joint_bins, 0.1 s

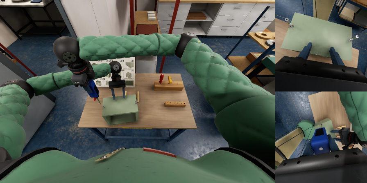R joints 80 3 -84 117 83 -99 23, 460 240 435, 0 0 -100, 100 0 0, 42. L joints 57 43 -80 109 102 -97 -106, 538 135 215, -65 -9 -76, -14 99 0, 60. Torso joints 891. Base. Head 0 54. Camera 135 5 860, 58 0 -82, 0 -100 0

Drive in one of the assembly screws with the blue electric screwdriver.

128 128 128 128 128 128 128 3 128 128 128 128 128 128 128 140 128 128 128 128 128 128
